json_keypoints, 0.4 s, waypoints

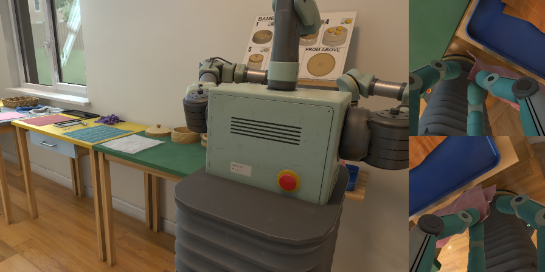R 490 -103 172, 13 -1 -99, -86 -50 -11, 17, tips 0 -5 145, 28 16 147, -11 6 148. L 489 122 170, 12 0 -99, 86 -50 11, 14, tips 0 7 146, 25 -14 147, -7 -6 145. Base. Camera -596 -187 484, 82 50 -28, 53 -85 3
{"right": {"points": [474.8, -102.5, 291.2, 506.2, -94.0, 174.2, 474.0, -112.5, 170.2], "thumb": [0.0, -5.1, 145.3], "index": [28.2, 16.4, 146.6], "middle": [-10.9, 5.7, 147.7]}, "left": {"points": [474.4, 121.2, 288.9, 504.0, 113.1, 171.6, 474.6, 130.4, 168.0], "thumb": [0.0, 7.5, 145.7], "index": [24.6, -14.4, 146.5], "middle": [-7.0, -6.3, 145.5]}, "base": [0.0, 0.0, 0.000]}

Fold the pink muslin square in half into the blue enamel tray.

{"right": {"points": [486.0, -108.3, 287.7, 525.2, -106.6, 173.8, 506.3, -117.8, 169.3], "thumb": [0.0, -4.1, 144.9], "index": [28.0, 16.4, 146.6], "middle": [-3.3, 2.1, 144.2]}, "left": {"points": [484.7, 108.3, 284.5, 522.6, 107.3, 170.2, 505.5, 117.4, 166.2], "thumb": [0.0, 2.6, 143.3], "index": [25.0, -14.0, 146.6], "middle": [-2.5, -1.6, 142.8]}, "base": [0.0, -0.1, 0.000]}
